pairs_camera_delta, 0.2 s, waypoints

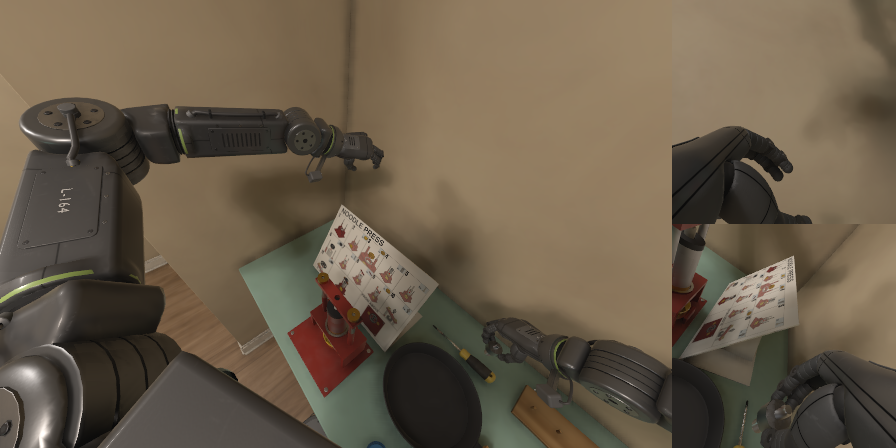R 346 267 485, 1 71 70, -25 -67 69, 21, tips 12 22 104, 20 56 105, 5 54 105, -9 36 47, -18 35 43. L 72 -148 569, 27 17 95, -96 14 25, 41, tips 12 -13 105, 20 -66 106, 5 -66 105, -8 -34 55, -18 -33 50. Base. Camera 800, 0 -71 -70

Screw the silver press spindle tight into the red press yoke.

R: position x=-43 y=-29 z=-23 rotation rx=-0.1 ry=-9.3 rz=-8.4 grip=-15 thumb thumb_x=+2 thumb_y=+18 thumb_z=-5 index index_x=-2 index_y=-10 index_z=-3 middle middle_x=+0 middle_y=-7 middle_z=-2 ring ring_x=+0 ring_y=+0 ring_z=+0 little little_x=+1 little_y=-1 little_z=+1 | L: position x=+0 y=+0 z=+0 grip=-1 thumb thumb_x=+0 thumb_y=+0 thumb_z=+0 index index_x=+0 index_y=+0 index_z=+0 middle middle_x=+0 middle_y=+0 middle_z=+0 ring ring_x=+0 ring_y=+0 ring_z=+0 little little_x=+0 little_y=+0 little_z=+0 | base forward=+0 left=+0 turn_left=+0.0
